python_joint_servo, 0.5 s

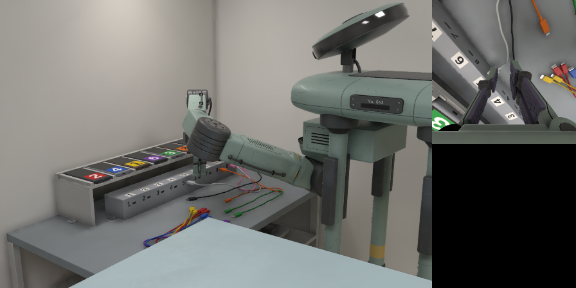R joints -68 111 76 109 -113 -92 -106, 674 57 100, 6 -3 -100, -87 48 -7, 22. Torso joints 586. Base. Camera -461 1153 570, 67 -70 -23, -73 -69 -2
arm.servo_j([-1.178, 1.938, 1.320, 1.895, -1.980, -1.609, -1.849])
arm.gripper.move(0.022)
torso.move(0.586)
base.move(0.000, 0.000, 0.000)

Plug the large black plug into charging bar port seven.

arm.servo_j([-1.279, 1.883, 1.381, 2.000, -1.902, -1.534, -1.984])
